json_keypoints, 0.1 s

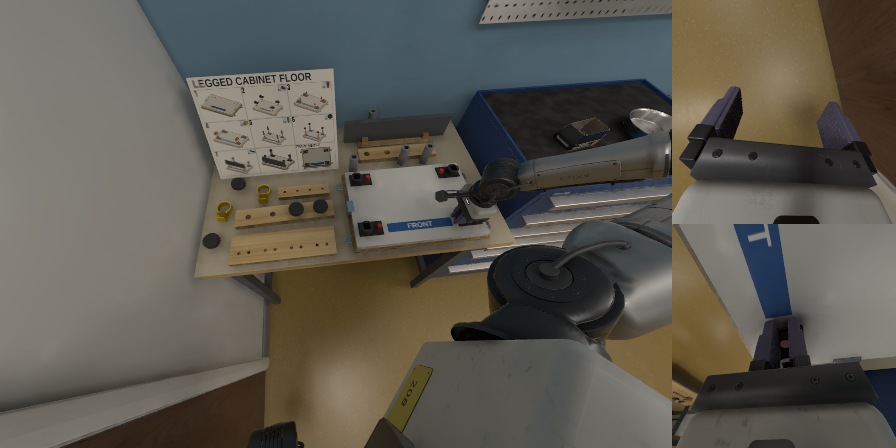R 121 -543 888, 3 3 -100, 72 -70 0, 14. L 77 361 393, -31 43 -84, 93 31 -19, 94. Base. Head -51 62. Camera 200 -50 1470, 30 -37 -88, -78 -63 0
{"right": {"points": [116.8, -546.9, 1007.7, 108.8, -531.4, 887.8, 132.8, -554.9, 887.9]}, "left": {"points": [114.5, 308.7, 494.1, 130.1, 378.6, 382.1, 23.8, 343.2, 403.3]}, "base": [0.0, 0.0, 0.000], "head": [-0.893, 1.081]}

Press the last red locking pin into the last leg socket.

{"right": {"points": [116.8, -546.8, 1007.7, 94.4, -517.4, 887.8, 147.0, -568.8, 887.9]}, "left": {"points": [114.2, 308.7, 493.8, 129.8, 378.6, 381.9, 23.5, 343.2, 403.1]}, "base": [0.0, 0.1, 0.000], "head": [-0.891, 1.081]}
